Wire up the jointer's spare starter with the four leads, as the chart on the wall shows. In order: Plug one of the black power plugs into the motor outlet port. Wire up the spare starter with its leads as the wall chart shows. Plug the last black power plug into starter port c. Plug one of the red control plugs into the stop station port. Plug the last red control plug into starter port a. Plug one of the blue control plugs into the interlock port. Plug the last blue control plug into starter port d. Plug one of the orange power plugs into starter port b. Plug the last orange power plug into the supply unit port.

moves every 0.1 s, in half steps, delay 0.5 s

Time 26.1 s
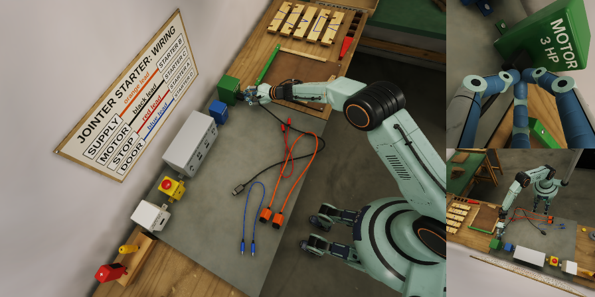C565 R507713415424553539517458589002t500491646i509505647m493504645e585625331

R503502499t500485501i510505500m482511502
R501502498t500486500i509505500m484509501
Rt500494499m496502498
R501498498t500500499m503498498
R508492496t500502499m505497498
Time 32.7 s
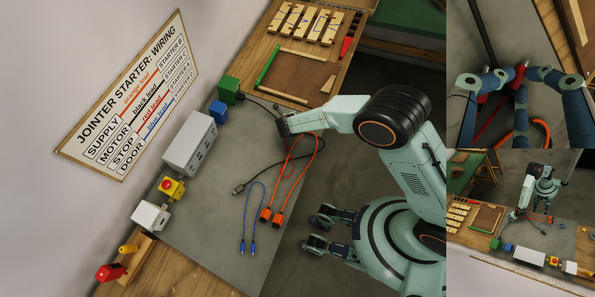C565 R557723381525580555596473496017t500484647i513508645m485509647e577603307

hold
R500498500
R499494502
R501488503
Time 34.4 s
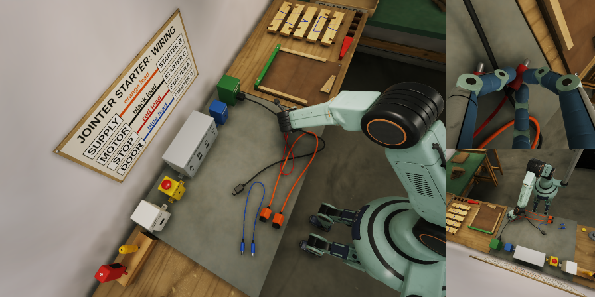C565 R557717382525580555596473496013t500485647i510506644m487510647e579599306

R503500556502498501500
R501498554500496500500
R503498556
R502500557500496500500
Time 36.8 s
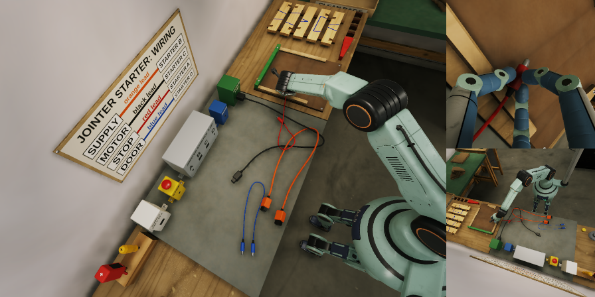C565 R559716426520580556596474502012t500485647i509505644m487509647e583620327

hold
hold
hold
hold
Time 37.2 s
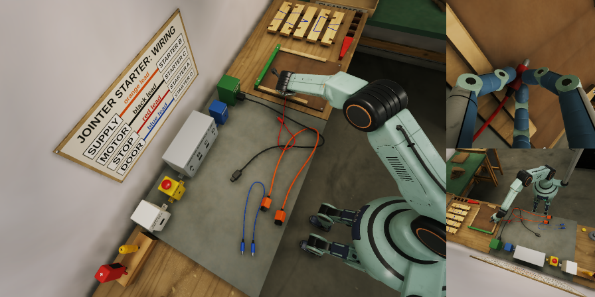C565 R559716426520580556596474502012t500485647i509505644m487509647e583620327

hold
hold
hold
hold
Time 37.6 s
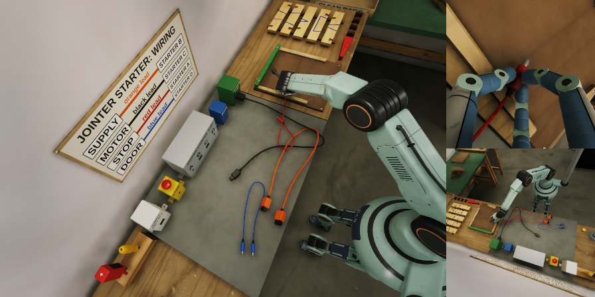C565 R559716426520580556596474502012t500485647i509505644m487509647e583620327

Ri500499500m506493496
hold
hold
hold
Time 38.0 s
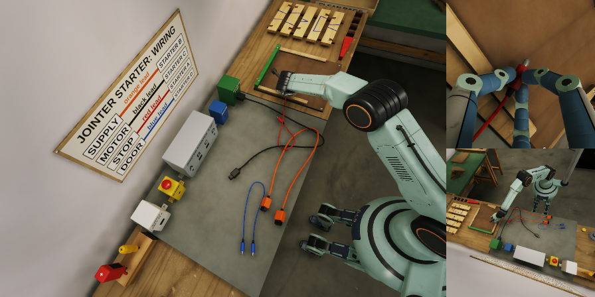C565 R559716426520580556596474502012t500485647i509505644m487509647e583620327

hold
hold
R490494493501496503500
R476488486501490506500
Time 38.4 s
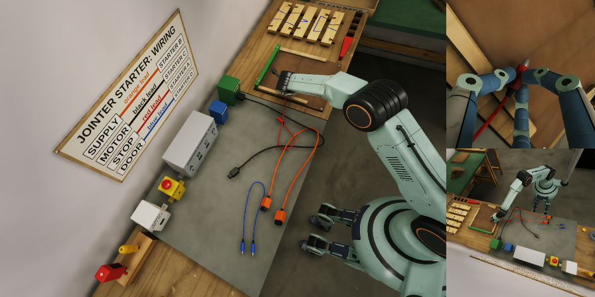C565 R559716426520580556596474502012t500485647i509505644m487509646e583620327

R457478475508480510500
R443472466511474515500
R441470462515474517500
R447474464517476517500
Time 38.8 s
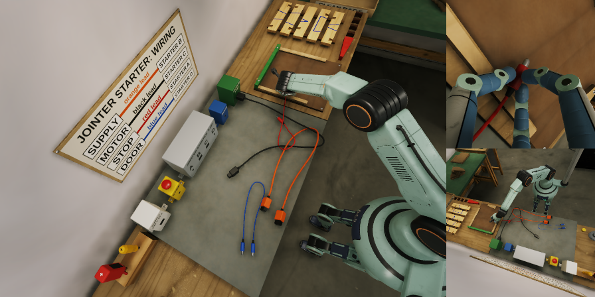C565 R558716426520580556597474503012t500485647i509505644m487509646e583619326

R456480469516478516500
R464484475513482514500
R470488479511486512500
R472488481511486512500
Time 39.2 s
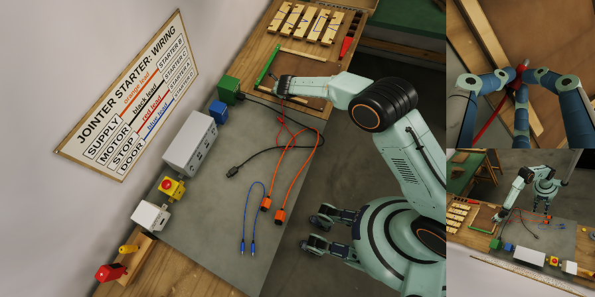C565 R548711420504577563597482516012t500485647i509505644m487509646e583610320

R475488480511486512500
R473486479511484515500
R467484477512482518500
R462482474514480519500
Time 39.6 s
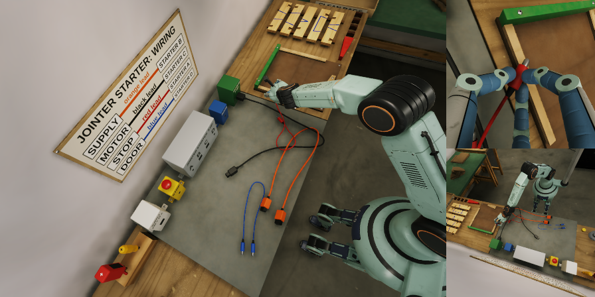C565 R538707414486569571595490529012t500485647i509505644m487509646e583604315

R457480468511476522500
R451478461510472524500
R449476457507472525500
R446474455505470525500
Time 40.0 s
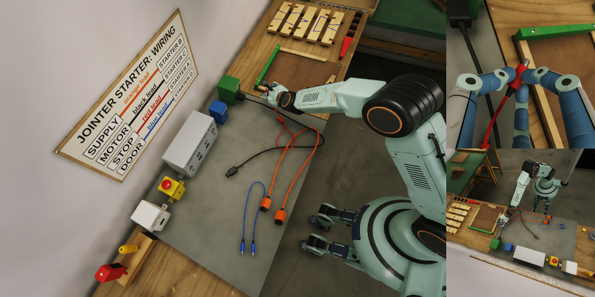C565 R532703410471561574592497539012t500485647i509505644m487509646e584602313

R441472452500466522500
R439472451496466517500
R438470450494466513500t500507497m505492496
R435468450492464509500
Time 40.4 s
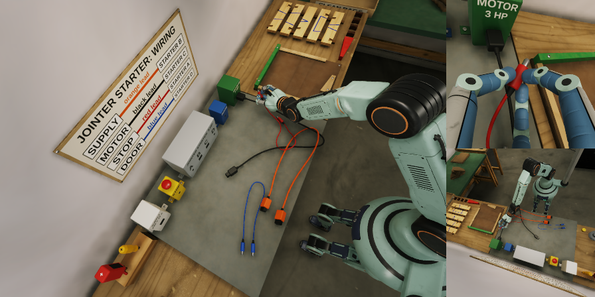C565 R522699402449549571583507555012t500485647i509505644m487509646e585600312

R437468451492466502500
R435468453491468499500
R429470458492468497500
R424480469494468498500
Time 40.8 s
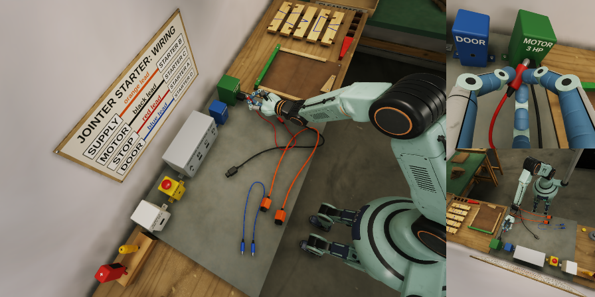C565 R509692391427540556566519572012t500485647i509505644m487509646e585598310

R414494491498468503500
R410506513500468507500
R431512518500474507500
R458510515500484507500
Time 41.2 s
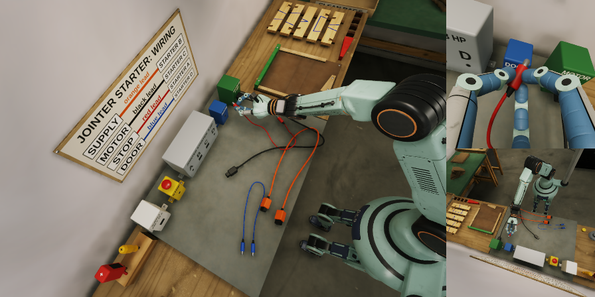C565 R494686379416542534547525585012t500485647i509505644m487509646e584598308

R481504506501492506500
hold
R499500502
hold
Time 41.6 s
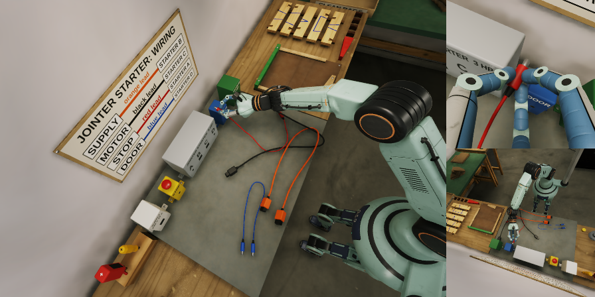C565 R476685377410541513526528593012t500485647i509505644m487509646e577610315

R500502500
R495508497
R488514492
R488518489
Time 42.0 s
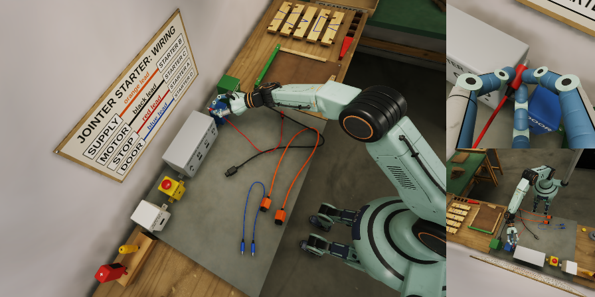C565 R472686378408539508520528594012t500485647i509505644m487509646e576614317

R492514490
R494512491
R496510492
R497508493i498500499
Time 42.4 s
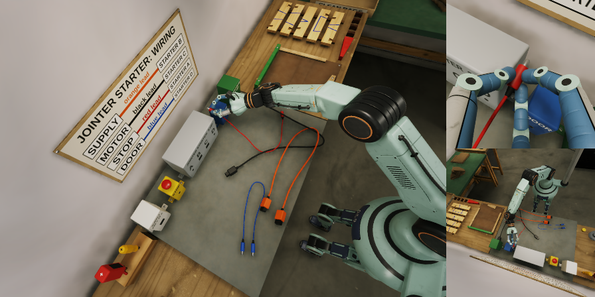C565 R471687378408539508520528594012t500485647i509505644m487509646e575615317

hold
hold
R496506495t500504499i499499500m504494498
R495506494t500501500i500499500m502497499
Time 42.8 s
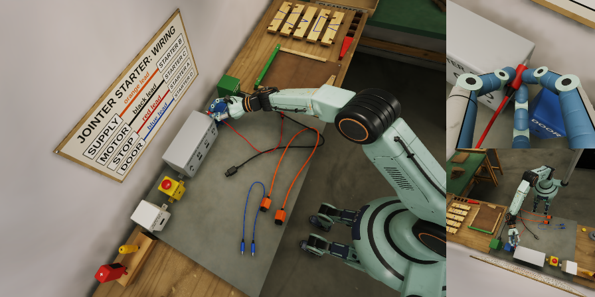C565 R470690376408539508520528594011t500485646i509505644m488510646e574616317

Rt500498500i501500500m499500500
Rt500497500i501500500
Rt500503499i499498500m504492498
R498500496t500514494i487491493m517485490
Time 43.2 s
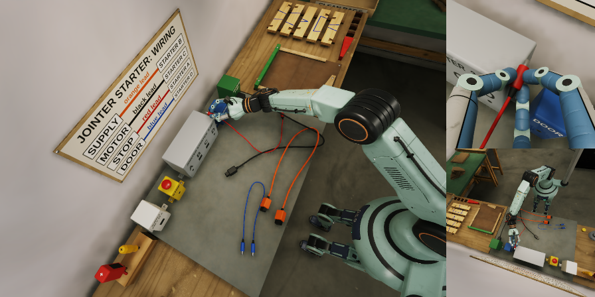C565 R470691376408539508520528594012t500486646i509506644m487511646e574616317

Rt500522488i477486483m527479480
Rt500522486i473485478m529478476
R498500496i476486480
R507492500i479487483
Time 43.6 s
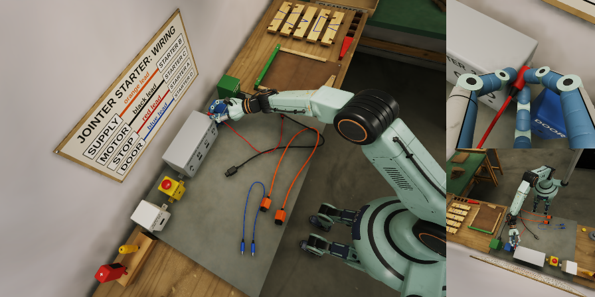C565 R469691375408539508520528594016t500485646i511507645m485514647e574616316

R519482501i481489486m529478476
R542482488507500497500i483489486m522479479
R563490473515502496500i482490486m518482483
R564498454521500495500t500495503i507505506m492497504
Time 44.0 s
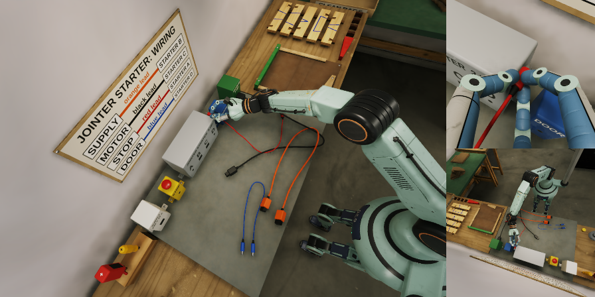C565 R470691376408539508520528594006t500491645i506504642m487512646e574616316

R544506440521500495500t500503499i499500501m502492498
R506516424522502493500t500513492i488494492m514485488
R473524413523502492500t500502499i500501501m503496499
R457528407524502490500t500508496i491496495m511493493
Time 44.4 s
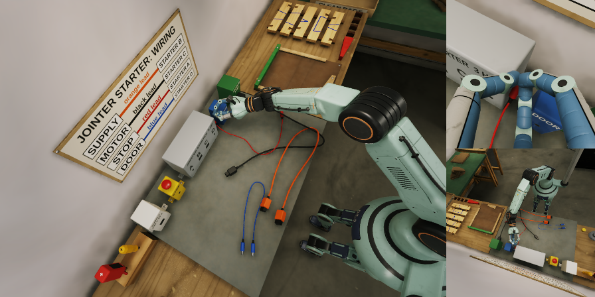C565 R476688374409539510521524595000t500493643i503501640m497509642e578608314

R454528408525502493500t500497501i504504503m497501501
R454528408525502493500t500497502i505504504m496502502
R455528410525502493500t500497502i505504504m495502503
R472518442516502494500m498501502
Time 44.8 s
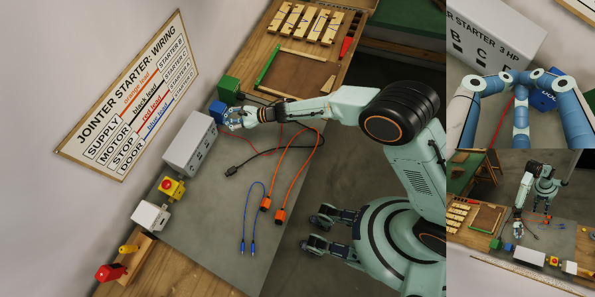C565 R482690360410540518523507597000t500492644i505502642m494504643e577600305

hold
R500500500
hold
hold
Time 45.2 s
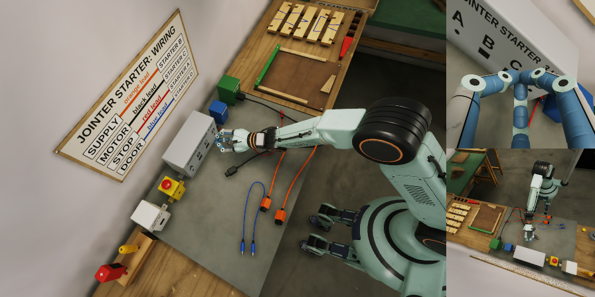C565 R473696340413541527524488596005t500489646i509505645m491505645e569600294

R503500502503496499500t500493500i506503500m494504500
R507502507508490498500t500483500i515509500m485509500
R513504516514482497500
R516504523518476495500
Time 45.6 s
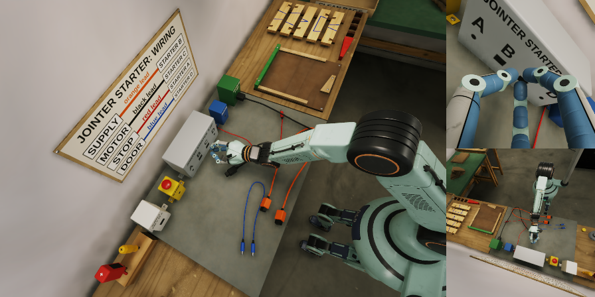C565 R470698336414541530525483595008t500488647i510506647m490506647e568600292

R517502524521472495500
R520504524521470495500
R519506525521470495500
R519506525521470495500
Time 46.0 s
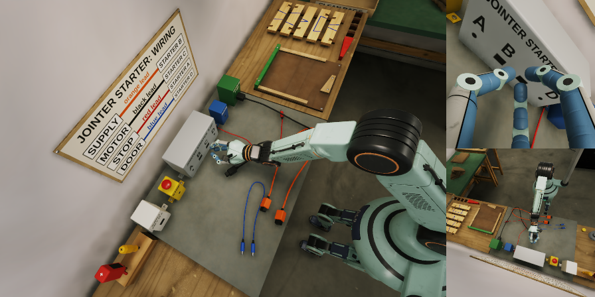C565 R471698336413541527519478596028t500477647i519511647m482511647e569601294

R519504525522470496500
R520502524522470496500
R519504525521470495500
R517504524521470495500
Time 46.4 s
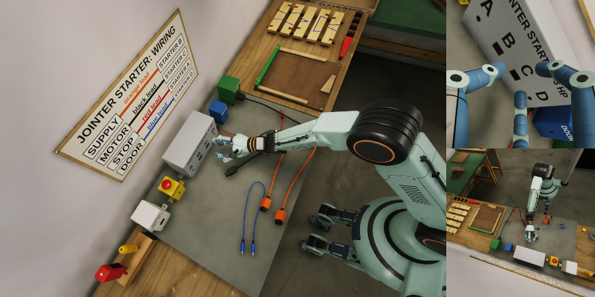C565 R475699341410541514498464593042t500471647i525515647m475515647e572603301

R517504524521470495500
R518504523521470495500
R520504524523470494500
R517504524522470496500
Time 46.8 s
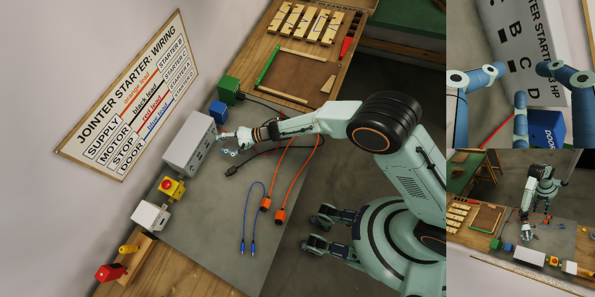C565 R479700346410543501477449583042t500471647i525515647m475515647e575605308

R517504524521472495500
R518506523521472495500
R518506523521470495500
R516508523521470495500
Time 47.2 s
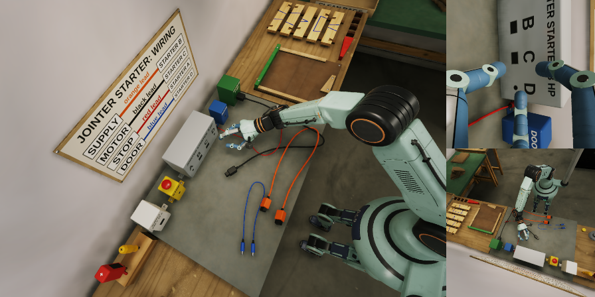C565 R483701351413547488458439567042t500471647i525515647m475515647e577608313

R517508524523470494500
R517510521522470496500
R515510520521472495500
R516512523521472495500
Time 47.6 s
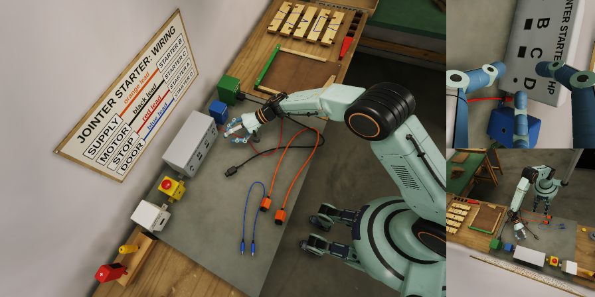C565 R487702356418553477443431545042t500471647i525515647m475515647e578612318

R516512523522470496500
R515514520521472495500
R512516518523470494500
R510520514523470494500
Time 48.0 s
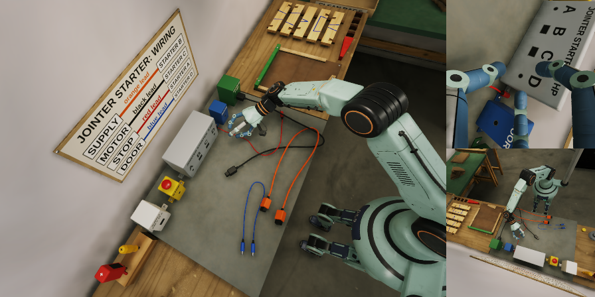C565 R491705360426560469433428519042t500471647i525515647m475515647e579617322

R506524512521470495500
R505526511521472495500
R502526508521472495500
R501524506519474496500
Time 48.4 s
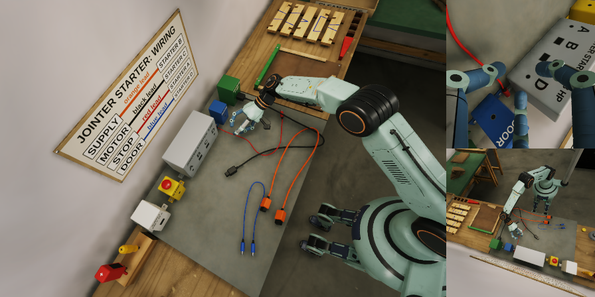C565 R495708365436568464429430492042t500471647i525515647m475515647e578623325

R502520504515480496500
R501512503511488498500
R500506500506494499500
hold
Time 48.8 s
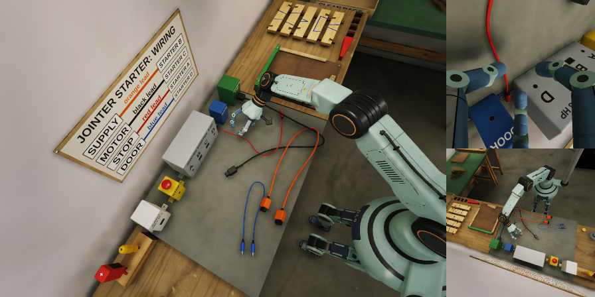C565 R497713368447576462432436465042t500471647i525515647m475515647e576630327

R500500500
R500500500500500500500
R500502500
R500514500
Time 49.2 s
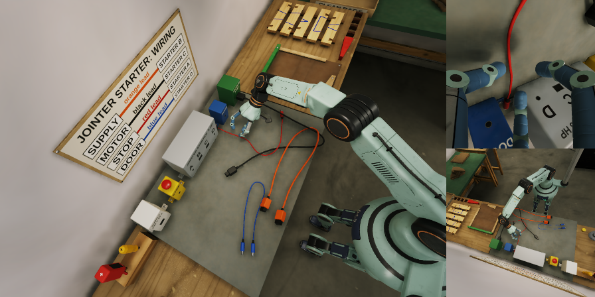C565 R497717369453581464436441450042t500471647i525515647m475515647e575633327

R500526500
R497528493
R493522485
R483514471
R475504459
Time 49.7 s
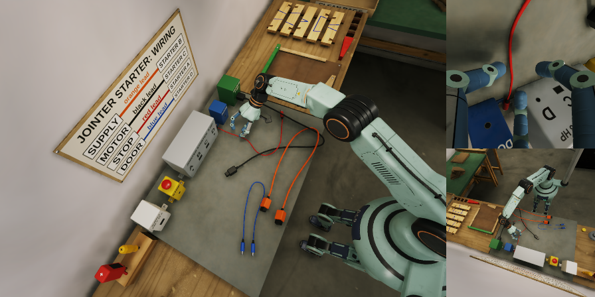C565 R497718368454581464436441450042t500471647i525515647m475515647e574634327

R471502451
R470502448
R471500451t500498501
R471500451t500497501
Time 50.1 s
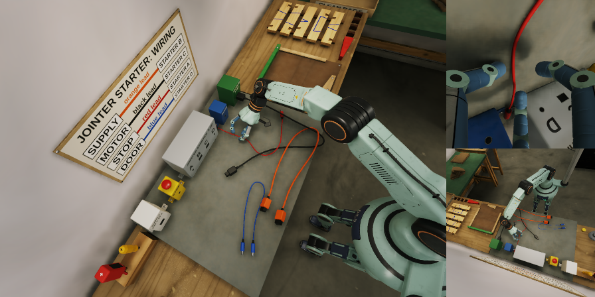C565 R496723365454581464437441450042t500472646i525515647m475515647e573634326

R471502451
R470502452
R467502453t500497501
R464502453
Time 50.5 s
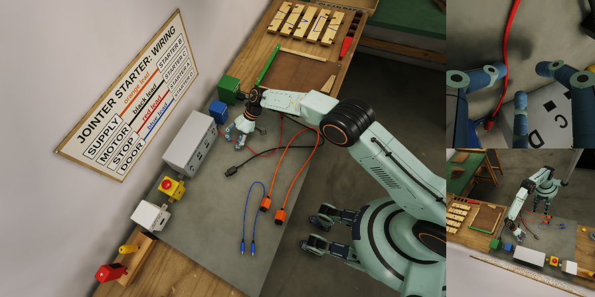C565 R490723354454581464436441450041t500472646i525515647m475515647e569629320

R460502455
R459502457t500496501
R460502460
R460502460
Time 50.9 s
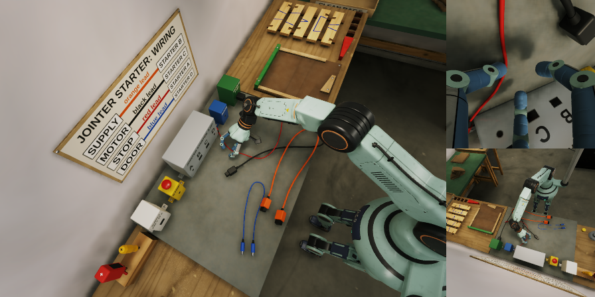C565 R483723344454581464436442450042t500472646i525515647m475515647e566626315

R461502458
R461504454
R465504452
R470504452
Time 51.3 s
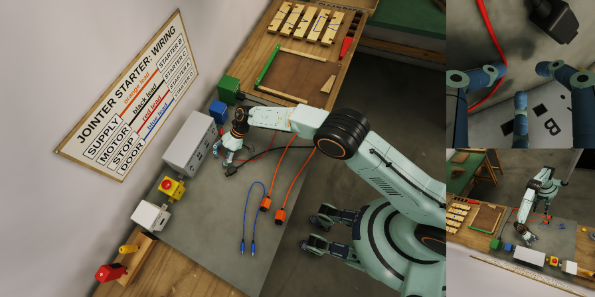C565 R475723335454581464436442450042t500471646i525515647m475515647e562626310

R472502449
R475502449
R477502445
R481504443
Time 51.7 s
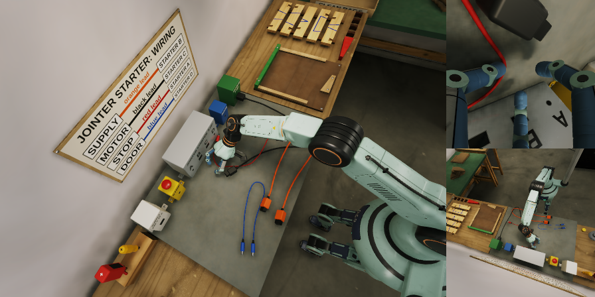C565 R467723325454581464436442450042t500471646i525515647m475515647e558627305

R484504443
R485504444
R486504454
R490502462
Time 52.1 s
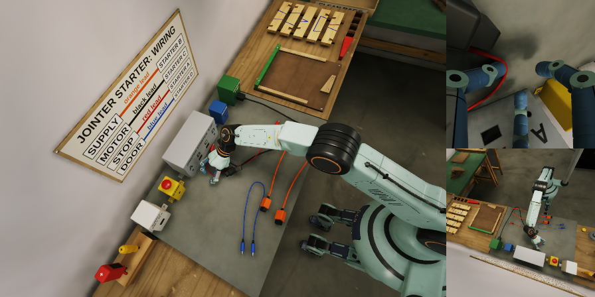C565 R462723314454581464436442450042t500471647i525515647m475515647e555625300

R495502479
hold
R498504499
hold
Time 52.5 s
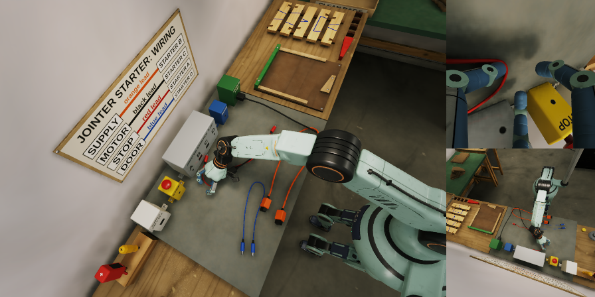C565 R459723303454581464436442450042t500471646i525515647m475515647e554623294

hold
R500504486
R500504468
R502504455
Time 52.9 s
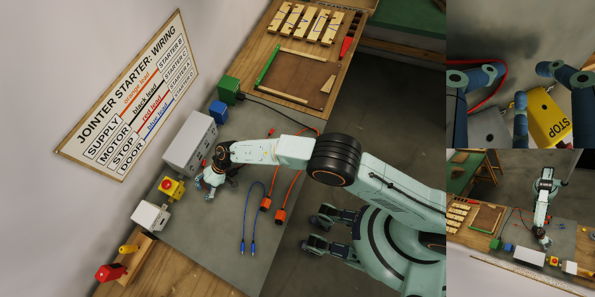C565 R459723300454581464436442450043t500471647i525515647m475515647e553622293

R503504446
R508504447
R512504448
R514502449
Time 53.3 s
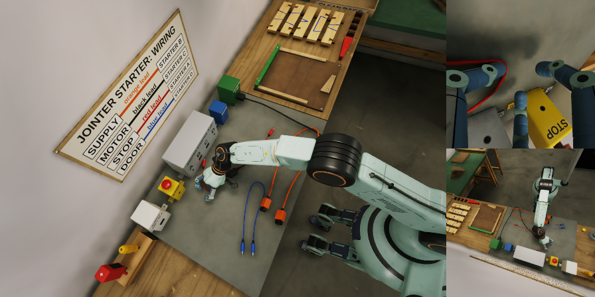C565 R459723297454581464436442450042t500471646i525515647m475515647e553621291

R515504450
R514504456
R511502466
R506494485
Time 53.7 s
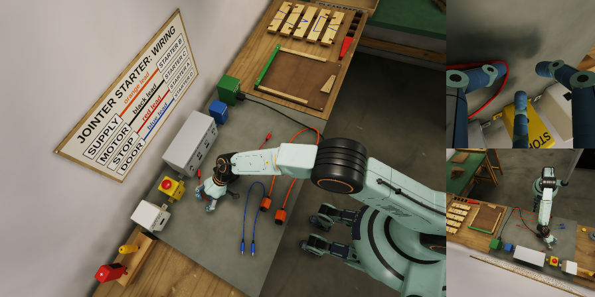C565 R461723286454581464436442450042t500471646i525515647m475515647e553616286

R503482502t500492502i503502500m497502500
R506462519t500494501
R513444531t500499500
R519440535t500502499
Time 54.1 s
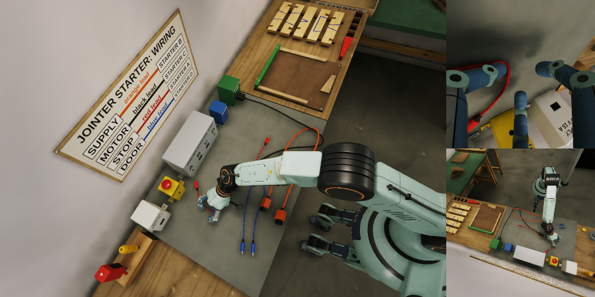C565 R464723276454581464436442450042t500471646i525515647m475515647e554612281

R522444535
R519460525t500501499
R511476515
R504488508
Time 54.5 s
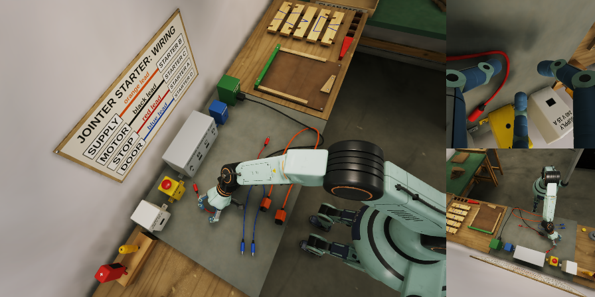C565 R465715279454581464436441450051t500465648i528516647m472516647e558608282

hold
hold
hold
R504500505495502497500
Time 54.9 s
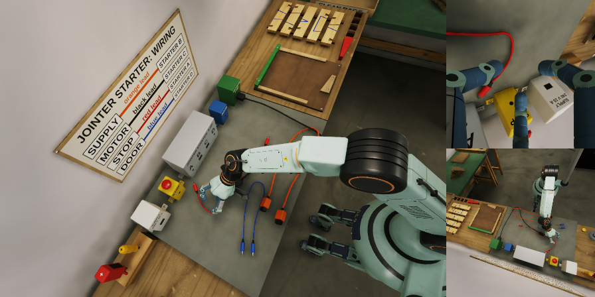C565 R469706285454581464436441450050t500467647i528517647m472516647e563602284

R511496512490504493500
R520492521486508488500
R527490528481512482500
R530490533478514480500
R531492536476514478500
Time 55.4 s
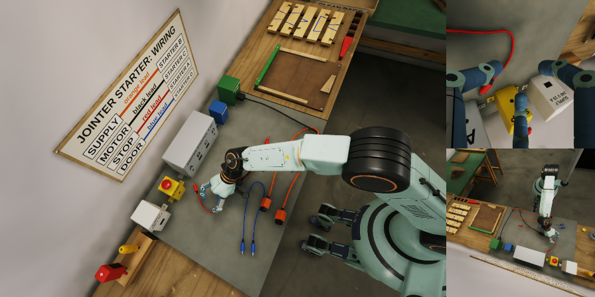C565 R469705286454581464436441450050t500467647i528517647m472516647e563602284

R531494536473514479500
R533496537473514479500
R533500537476514478500
R533502537476512478500
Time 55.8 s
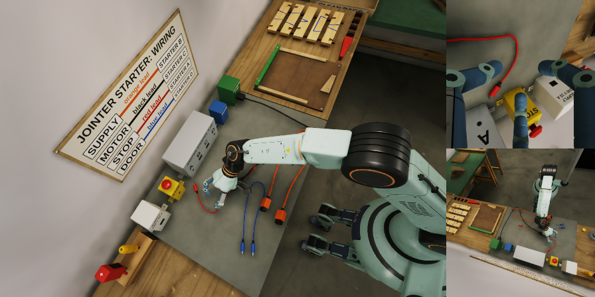C565 R474704290460581457427443462050t500467647i528517647m472516647e564602289

R533504537476512478500
R533508537474514477500
R532512534475514480500
R532516534475514480500
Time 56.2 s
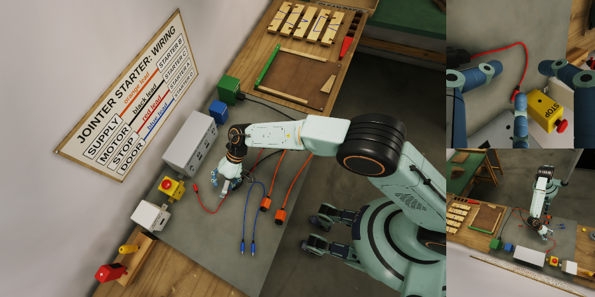C565 R481702298467578446415451481050t500467647i528517647m472516647e565606296

R530522533476514478500
R527528531476514478500
R524530529476514478500
R523528526476512481500
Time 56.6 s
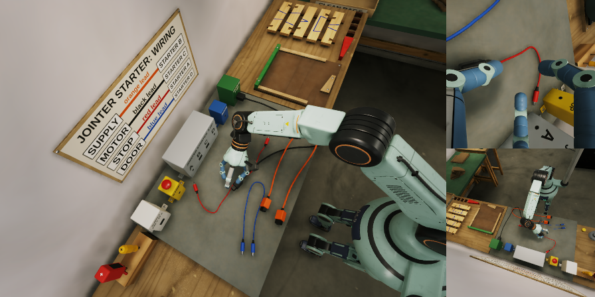C565 R488703306474572435407464498050t500467647i528517647m472517647e565613304

R520520521483510486500
R511512512490506490500
R505506503
R502504501
